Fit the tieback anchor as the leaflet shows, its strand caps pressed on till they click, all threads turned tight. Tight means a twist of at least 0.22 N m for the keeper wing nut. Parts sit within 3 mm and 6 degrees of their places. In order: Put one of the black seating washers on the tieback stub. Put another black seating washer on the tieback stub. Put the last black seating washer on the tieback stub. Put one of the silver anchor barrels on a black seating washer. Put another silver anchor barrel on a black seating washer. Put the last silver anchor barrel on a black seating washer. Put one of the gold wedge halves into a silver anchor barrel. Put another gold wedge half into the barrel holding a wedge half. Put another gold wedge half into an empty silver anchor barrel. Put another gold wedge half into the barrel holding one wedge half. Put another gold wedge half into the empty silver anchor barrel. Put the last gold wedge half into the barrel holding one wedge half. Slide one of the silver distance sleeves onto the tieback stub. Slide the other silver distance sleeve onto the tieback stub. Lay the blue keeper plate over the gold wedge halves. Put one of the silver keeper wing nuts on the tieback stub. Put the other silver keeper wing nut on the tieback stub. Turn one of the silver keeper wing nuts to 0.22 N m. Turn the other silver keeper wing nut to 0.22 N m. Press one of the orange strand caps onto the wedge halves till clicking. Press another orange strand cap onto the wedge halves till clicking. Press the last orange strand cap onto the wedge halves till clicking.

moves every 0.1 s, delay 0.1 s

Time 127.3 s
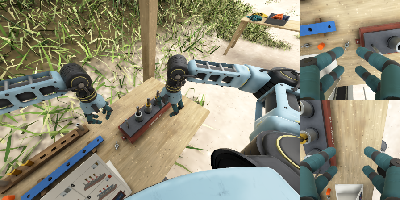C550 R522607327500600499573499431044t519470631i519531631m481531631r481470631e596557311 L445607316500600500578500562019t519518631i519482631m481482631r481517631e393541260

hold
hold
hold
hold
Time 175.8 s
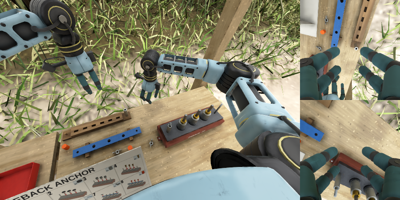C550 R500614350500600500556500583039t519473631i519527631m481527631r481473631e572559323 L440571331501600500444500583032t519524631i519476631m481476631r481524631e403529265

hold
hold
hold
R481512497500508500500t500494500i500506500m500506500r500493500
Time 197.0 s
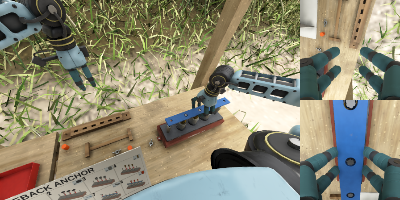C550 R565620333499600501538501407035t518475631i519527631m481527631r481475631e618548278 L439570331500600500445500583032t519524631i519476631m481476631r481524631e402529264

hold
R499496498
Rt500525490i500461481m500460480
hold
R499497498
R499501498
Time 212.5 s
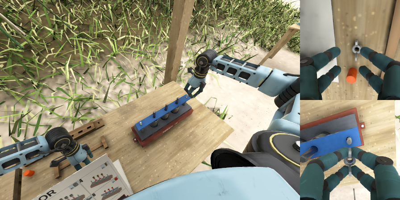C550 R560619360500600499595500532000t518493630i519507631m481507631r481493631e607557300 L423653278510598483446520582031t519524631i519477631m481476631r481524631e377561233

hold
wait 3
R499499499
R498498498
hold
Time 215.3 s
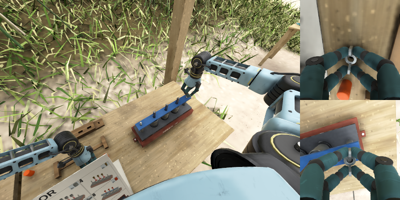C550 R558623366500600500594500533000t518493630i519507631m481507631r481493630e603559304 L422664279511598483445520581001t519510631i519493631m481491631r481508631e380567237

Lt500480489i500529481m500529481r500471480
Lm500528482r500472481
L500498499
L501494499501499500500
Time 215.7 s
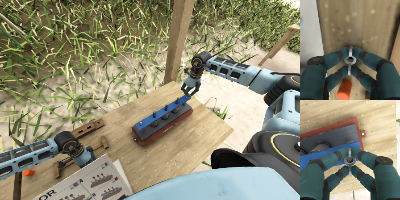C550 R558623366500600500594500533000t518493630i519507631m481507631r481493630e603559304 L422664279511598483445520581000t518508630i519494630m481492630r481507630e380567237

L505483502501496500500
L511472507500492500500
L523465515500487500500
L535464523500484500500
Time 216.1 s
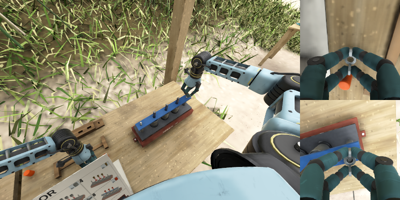C550 R558623366500600500594500533000t518493630i519507631m481507631r481493630e603559305 L426656282512598485438519576000t518508630i519494630m481492630r481507630e379564237

L543464528500481499500e511492529
L546465530500481499500
L546465531500480499500
L546465530500480500500
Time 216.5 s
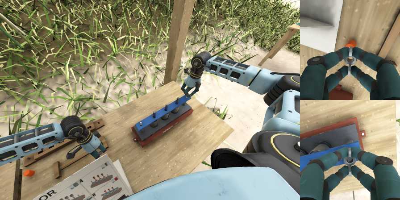C550 R558624366500600500594500533000t518493630i519507631m481507631r481493630e603559304 L441645292515598488423520561000t518508630i519494630m481492630r481507630e383562247

L546465530500480500500
L546465530500481500500
L546466530500480499500
L545465530501480499500
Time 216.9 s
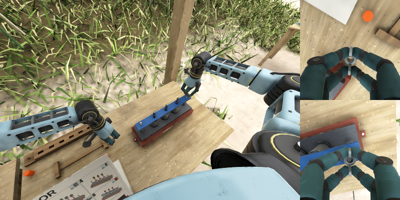C550 R558624366500600500594500533000t518493630i519507631m481507631r481493630e603559304 L456633303517598491411519541000t518508630i519494630m481492630r481507630e391559259

L546465530501480499500i500529480e531487532
L546465530501481499500
L546465530501481499500
L545467529501481499500
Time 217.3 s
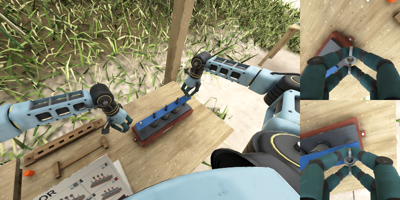C550 R558624366500600500594500533000t518493630i519507631m481507631r481493630e603559304 L472621314519598496404520520000t518508630i519494630m481492630r481507630e402555269

L544477528500481500500
L540489525500482500500
L528504518501485500500
L515514509501488499500
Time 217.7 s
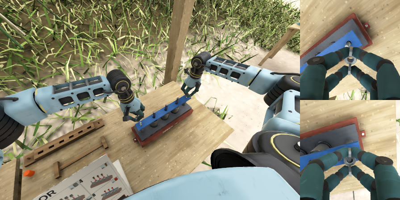C550 R558624366500600500594500533000t518493630i519507631m481507631r481493630e602559304 L486616323519598499402519499000t518508630i519494630m481492630r481507630e414553277

L505514502
L500509500
L499503499501499500500
hold
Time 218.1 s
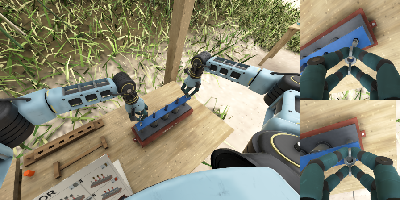C550 R558624366500600500594500533000t518493630i519507631m481507631r481493630e603559304 L487620324520598501402520493000t518508630i519494630m481492630r481507630e416555277

hold
hold
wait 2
L498500498
L497500497
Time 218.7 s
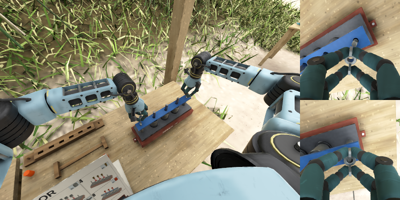C550 R558624366500600500594500533000t518493630i519507631m481507631r481493630e602559304 L487620324520598502402520493000t518508630i519494630m481492630r481507630e416555277

hold
hold
Lt501481490i499530479m499528482r499473482
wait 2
R499502499
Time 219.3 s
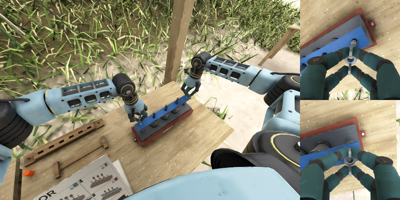C550 R558624366500600500594500533000t518493630i519507631m481507631r481493630e602559304 L487620323520598501402520493000t519508630i519494630m481492630r481507631e415555277

R499505499
R499507499
R500506499500504500500
R500504499500522500500
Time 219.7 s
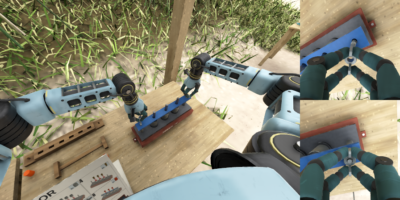C550 R558626366500600500595500532000t518493630i519507631m481507631r481493630e602559305 L487620323520598502402520493000t519508630i519494630m481492630r481507631e415555277

R500501499500543500500
R500500499500559500500
R500500499500566500500
R500500499500568500500
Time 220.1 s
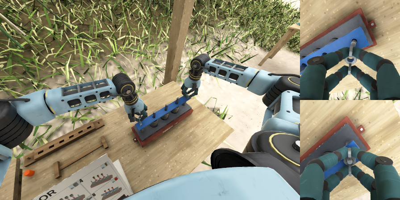C550 R558626366500600500597500474000t518492630i519507631m481507631r481493630e602560305 L487620324520598502402520493000t519509630i519494630m481492630r481507631e415555277

R500500499500568500500
R500500499500568501500t500518491i500471481m500471480
R500500499500564501500
R500500499500546500500
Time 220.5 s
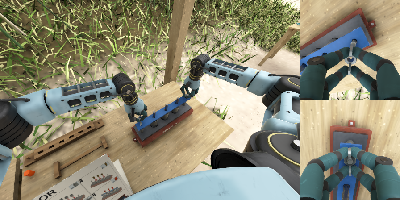C550 R558626366500600500550500413000t518493630i519507631m481507631r481493630e602560304 L487620324520598502402520493000t519508630i519494630m481492630r481507631e415555277

R500500499500525500500
hold
hold
hold
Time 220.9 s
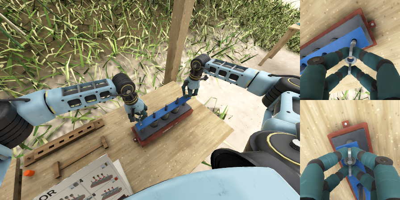C550 R558626366500600500530500404000t518492630i519507631m481507631r481493630e602560304 L487620324520598502402520493000t519508630i519494630m481492630r481507631e415555277

hold
Rt500509496i500484492m500484491r500516491 L500500489501500500500
R500499500t500501500i500501500m500501500r500501500 L500500480502500500500
Rt500498500i500502500m500502500r500498500 L499501481
R500497499t500496500i500503500m500503500r500496500 L499502489t500482490i499530478m499527482r499473482
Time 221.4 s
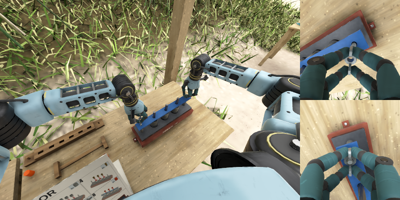C550 R558626366500600500530500404001t518492631i519509631m481509631r481492631e602560304 L487620320520598503402520493000t519508630i519494630m481492630r481507631e413554276

R500489498500498502500t500489500i500510500m500509500r500489500 L499504496
R501481497499497504500t500479500i500523499m500522499r500479500 L500505498
R501481497497495509500t500483500i500519499m500518499r500482500 L500506498
R502486496495493513500i500512500m500512500 L499507498
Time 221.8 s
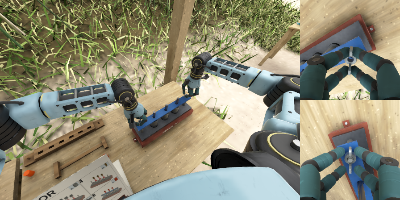C550 R558622366497600499532500405031t518476631i519523631m481523631r481478631e603559303 L487622318520598503402520493000t519509630i519495630m481493630r481507631e412555275

R503492497493491516500i500504500m500504500 L499505498i499530479m499527483r499473482
R503494497493490517500i500501500
R502495497493490517500
R502495497493491516500
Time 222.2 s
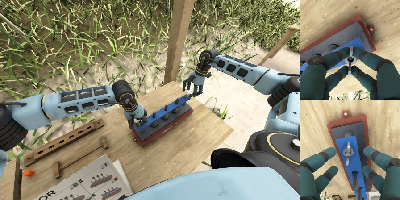C550 R559620365479597490541500409044t518470631i519530631m481530631r481470631e604559302 L487623318520598503402520493000t519509630i519495630m481493630r481507631e412556275

R503496496492491515500
R503496497492491515500e493502507
R502496497492491515500
R502496497492492514500
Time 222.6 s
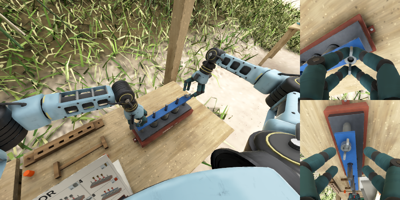C550 R559618364464591478551500414044t518470631i519530631m481530631r481470631e603559303 L487623318520598503402520493000t519509630i519495630m481493630r481507631e412556275

R501497497494494509500
R500498497497497505500
hold
hold
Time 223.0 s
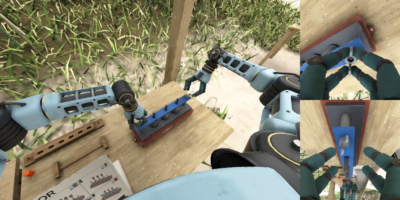C550 R560617363456584470556500417044t518470631i519530631m481530631r481470631e601560305 L487623318520598503402520493000t519509630i519495630m481493630r481507631e412555275

hold
hold
R499507498 L500503498
R499513498 L500506498
R499515498 L499508498
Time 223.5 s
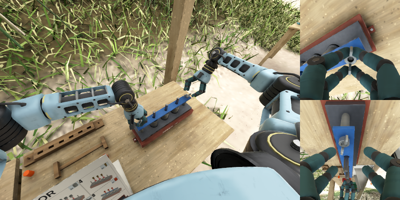C550 R560619363456584470556500417044t518470631i519530631m481530631r481470631e601561305 L487624318520598503402520493000t519509630i519495630m481493630r481507631e412556276

R502512498 L499507498500501500500i499530478m499526484r499472482
R512507494 L499505498500507500500
R521503486 L499503498500514500500
R518501474 L499503498500520500500
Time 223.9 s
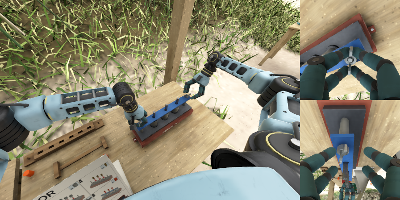C550 R562623363456584470556500417044t518470631i519530631m481530631r481470631e602561304 L487625318520598503402520497000t519509630i519495630m481492630r481507630e413557276

R505500465 L499502499500522500500
R486499466 L499502499500523500500
R471499475t500503500 L499502498500523500500
R463499494 L499502499500523500500
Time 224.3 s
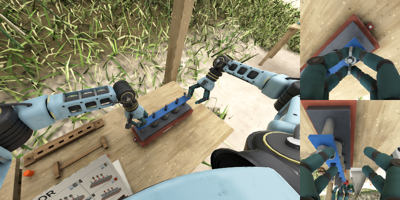C550 R562623353456585471556501417045t519469631i519530631m481530631r481470631e608558297 L486625319519598498404519522000t519508630i519494630m481492630r481507631e414558277

R464499513 L499502499500523499500
R477499529 L499502499500523499500
R494499536 L499502499500523500500
R514500531t500496501 L499502499500523500500
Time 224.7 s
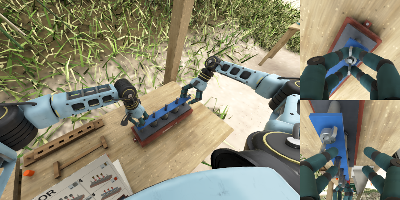C550 R553623358456585470556500417040t518474631i519530631m481530631r481470631e601562305 L487625319519598493414520546000t519508630i519494630m481492630r481507630e416559278

R530500520 L499502499500523500500t500482491i499531477m499527483r499473482
R536500500t501497500 L499501499500523500500
R533500482 L499501499500523500500
R517500467 L499501499500523500500
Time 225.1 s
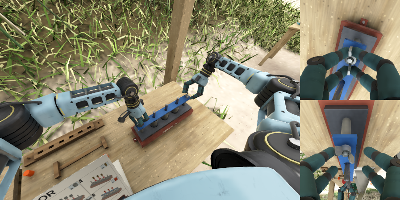C550 R562623363455584470556500417046t519468631i519530631m481530631r481470631e602562304 L487625319516598488429520567000t519508630i519494630m481492630r481506630e419559278

R500499462500500499500t500502500 L499501499500523500500
R481499468t500503500 L499501500500523500500
R467499480t500504500 L499502500500523500500
R463499500t499504500 L499502500500523499500
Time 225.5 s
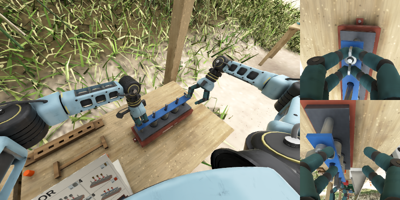C550 R562623353456585471556500417045t519468631i519530631m481530631r481470631e607559298 L487625319512598484449520584000t519508630i519494630m481492630r481507630e422559280

R467499518t499502500 L499502500500523500500
R483500532e474511528 L499501500500523500500
R500500536e474508526 L500501500500523500500
R519501529t500496500e482504517 L500502500500523500500
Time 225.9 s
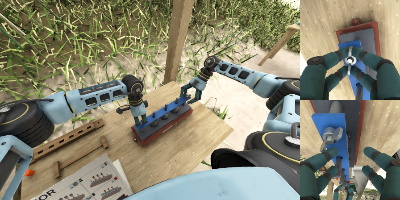C550 R553623359456585470556500417040t518474631i519530631m481530631r481470631e601562306 L487626319507598482473520594000t519508630i519494630m481492630r481507630e425559281

R532500515t500496500 L500502500500522500500
R535500494 L499501500500515500500i499532477m499527484r499473483
R530500477t500499500 L499501500500508500500i499532477m499527483r499473483
R513500466 Li499532477m499527483r499473483
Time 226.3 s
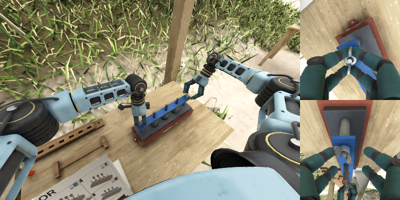C550 R563624363456585470556500417046t518468631i519530631m481530631r481470631e602562304 L488625319503598480494520598000t519508630i519494630m481492630r481506630e427559281

R494500463t500502500 Li499532477m499528483r499473483
R476499472t500503500 Li499532477m499528483r499473483
R464499485t500504499 Li499532477m499528483r499473483
R464499506t500503499 Li499532477m499527483r499473483
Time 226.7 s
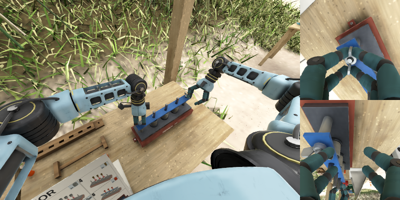C550 R561624353456585471556500417044t518470631i519530631m481530631r481470631e607559298 L487625319503598480496520598000t519508630i519494630m481492630r481506630e427559281

R471499524t500501500 Li499532477m499527483r499473483
R488500534 Lt501483492i499532477m499527483r499473483
R506500535t500497501 Li499532476m499528483r499473483
R524501525t500496501 Li499532476m499528482r499474483
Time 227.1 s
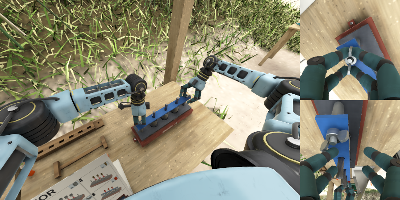C550 R553624360456585470556500417040t518474630i519530631m481530631r481470631e600563306 L487626319503598480496520598000t519509630i519494630m481492630r481506630e428559282

R535500509 Li499532476m499528482r499474483
R534500488t501498500 Li499532476m499528482r499474483
R526500472 Li499532476m499528482r499474483
R507500464 Li499532476m499528482r499474483
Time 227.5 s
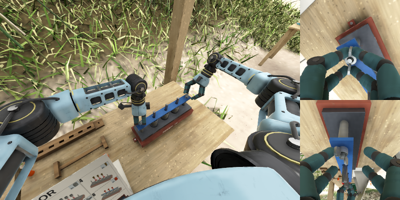C550 R563624362456585470556500417046t519468631i519530631m481530631r481470631e603562303 L488625319503598480496520598000t519508630i519494630m481492630r481506630e428559281

R489500464t500502500 Li499532476m499528482r499474483
R472500476t500503500 Li499532476m499528482r499474483
R463500491t499504500 Li499532476m499528482r499474483
R468499511t499503500 Li499532476m499527482r499474483
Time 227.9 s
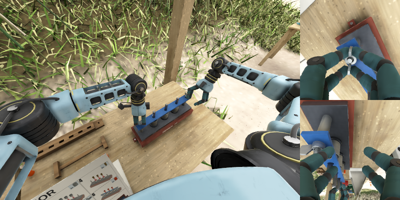C550 R560624352456585471556500417044t519470631i519530631m481530631r481470631e607560299 L487625319503598480496520598000t519509630i519494630m481492630r481506630e427559281

R479499525 Li499532476m499527482r499474483
R490500523 Li499532476m499527483r499474483
Rt500496500 Li499532476m499527483r499474483
Li499532476m499527483r499474484
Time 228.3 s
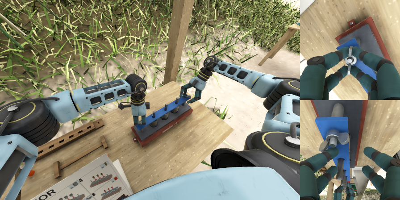C550 R553624359456585470556500417039t518475631i519530631m481530631r481470631e602563304 L487626319503598480496520598000t519509630i519494630m481492630r481506630e427559281

Rt500495500 Li499532476m499527483r499474484
Rt500495501 Li499532476m499527483r499474484
Li499532476m499527483r499474484
R499499500t500498501i500499500m500499500r500501500 Li499531477m499526484r499475484
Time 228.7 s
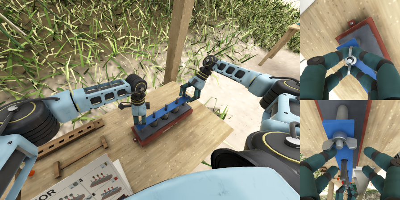C550 R553624359456585470556500417044t518470631i519530631m481530631r481470631e602563305 L487625319503598480496520598000t519509630i519494630m481492630r481506630e427559282

R500494501500498499500t500505500i500495500m500495500r500505500 Lt500492497i499516491m499513494r499487494
R501485503501494498500e495494507 Lt500501500i500499500m500499500r500501500
R502482505504483496500t500506499i500495500m500495500 L499501500t500502500i500498500m500498500r500502500
R501487505507469493500t500506500i500495500m500495500r500504500 Lt500505500i500497500m500497500r500505500
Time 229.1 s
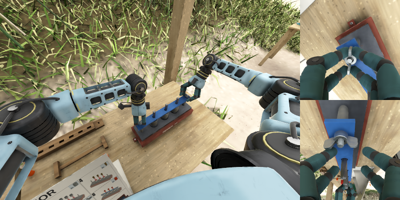C550 R554622360458585469560500420036t518474631i519526631m481526631r481474631e600561306 L487626319503598480496520598001t519509630i519492631m481489631r481507631e427559281

R500494505511459491500i500496500r500504500 L500493499501499498500t500513500i500488499m500490499r500514500
R500498505513453490500t500505499i500491498m500492498r500509498 L503482499502496496500t500518500i500477499m500479499r500521500
R501499504515452492500t500501500i500499500m500499500r500501500 L506477498505488490500t500515501i500480500m500482500
R501500502515451494500i500500501r500500501 L509481497510477481500i500489500m500490500r500511500
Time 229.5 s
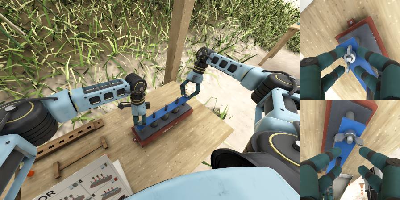C550 R555620361482592466590501456024t518480631i519520630m481520630r481480630e595561310 L488623319506598482493519598032t519524631i519477631m481476631r481522631e425557280

R502500502516451496500i500502501m500502501 L511488496516469475500
R501500502516451498500 L512493496520465473500
R502500503516452501500 L512494496520467476500
R503501503516452504500 L512495495518472480500
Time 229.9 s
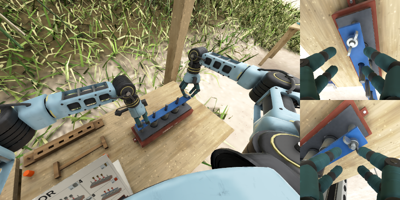C550 R556620363502598480599500512026t518479631i519521631m481521631r481478631e597560309 L493619319534594508463506593043t519530631i519470631m481470631r481529631e408560273

R504504503514455506500 L510496495514481486500
R504507503512460506500 L506497496508490491500
R503512503508471505500 L502499498503496496500
R501516502
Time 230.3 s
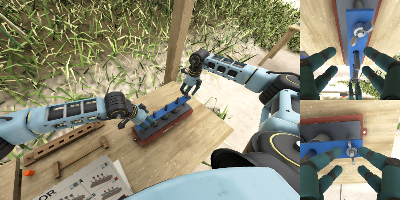C550 R557622366502600497580500559026t518479631i519521631m481521631r481478631e602560305 L496617319544585530444500583043t519530631i519470631m481470631r481529631e403562270

R500515500 L499500499
R500509499
hold
hold
